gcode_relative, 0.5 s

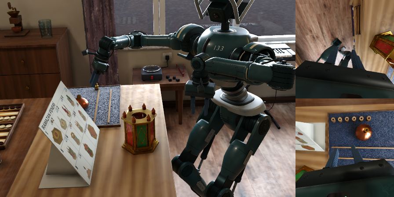R 537 -376 185, 39 -13 -91, -31 -95 0, 40. L 338 192 197, 0 0 -100, 60 -80 0, 40. Base. Camera 1233 1194 880, -49 -76 -42, -83 56 -3

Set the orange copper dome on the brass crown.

T1 G91 G1 X26.7 Y-110.2 Z-52.6 A1.6 B4.2 C-11.9 S39.9
